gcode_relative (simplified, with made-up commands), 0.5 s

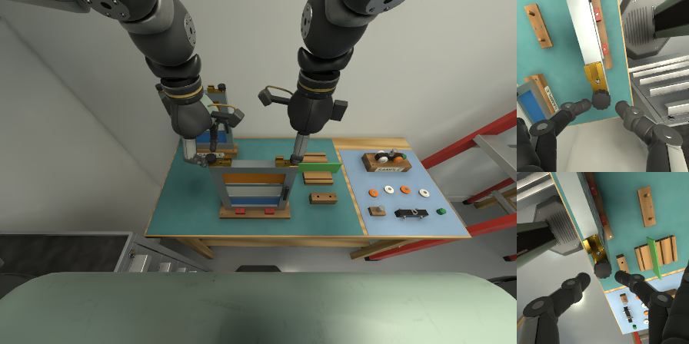R 396 -92 349, 0 0 -100, 96 -27 0, 30, tips 0 -25 145, 23 101 131, 0 23 147, -23 101 130. L 396 120 339, 0 0 -100, -95 30 0, 30, tips 0 25 145, 23 -103 129, 0 -23 146, -23 -101 131. Base. Head 0 55. Camera 127 0 647, 57 0 -82, 0 -100 0

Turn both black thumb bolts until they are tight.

T1 G91 G1 X-0.7 Y-1.6 Z-10.1 A0.0 B-0.1 C5.2 S30.1
T2 G91 G1 X-0.5 Y-0.1 Z0.2 A0.0 B0.0 C0.0 S29.9
